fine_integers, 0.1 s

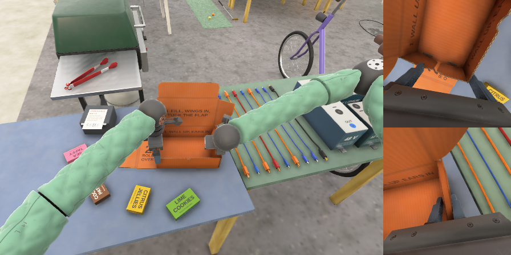R 725 -177 37, 43 -26 -87, -53 -85 0, 21. L 818 40 75, 9 -5 -99, -89 43 -11, 106. Base. Camera 351 241 759, 53 -41 -75, -57 -82 5
72491,-17744,3739,27964,-7993,7485,2069,81803,4020,7533,-16395,26151,-1471,10624,0,0,0

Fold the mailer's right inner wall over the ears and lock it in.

72387,-17794,4083,27917,-8077,7454,882,81681,4073,7343,-16457,26238,-1225,10600,-1,2,-2
